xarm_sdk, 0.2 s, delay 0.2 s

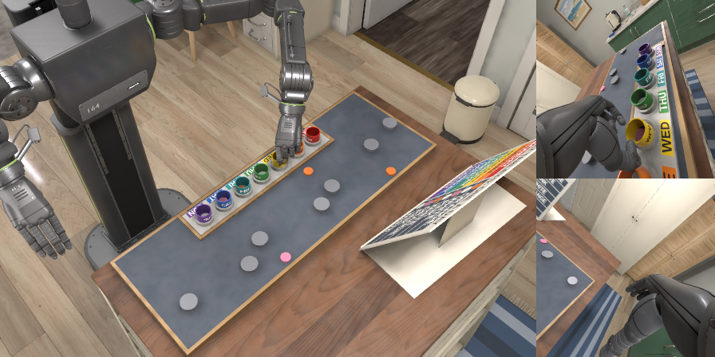R 472 -317 311, 0 0 -100, 100 0 0, 81, tips 13 -10 103, 18 89 104, 3 90 105, -11 90 102, -24 88 86. L 470 247 64, 0 0 -100, -60 80 0, 16, tips 14 -19 91, 14 -58 92, 5 -37 56, -9 -34 50, -18 -34 45. Camera 1142 -370 1106, -48 40 -78, 67 74 -3
right.set_servo_cartesian([471.7, -317.2, 310.8, -179.9, 0.0, 90.0])
right.set_gripper_position(850)
right.move_thumb(12.5, -10.4, 103.3)
right.move_index(17.8, 89.0, 104.3)
right.move_middle(3.3, 89.6, 105.3)
right.move_ring(-10.5, 89.9, 102.2)
right.move_little(-23.7, 87.8, 85.8)
left.set_servo_cartesian([470.3, 247.1, 63.6, 179.8, 0.0, -143.3])
left.set_gripper_position(169)
left.move_thumb(14.1, -18.8, 90.6)
left.move_index(14.2, -58.4, 92.2)
left.move_middle(5.5, -36.5, 56.1)
left.move_ring(-8.7, -34.3, 50.2)
left.move_little(-18.3, -34.2, 45.1)

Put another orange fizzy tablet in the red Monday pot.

right.set_servo_cartesian([472.3, -317.1, 310.5, -179.9, -0.1, 89.9])
left.set_servo_cartesian([525.1, 277.4, 47.0, 180.1, -0.1, -160.9])
left.set_gripper_position(227)
left.move_thumb(13.2, -15.3, 90.6)
left.move_index(13.2, -62.9, 91.7)
left.move_middle(5.5, -36.5, 61.3)
left.move_ring(-8.7, -34.2, 54.4)
left.move_little(-18.3, -34.2, 47.3)
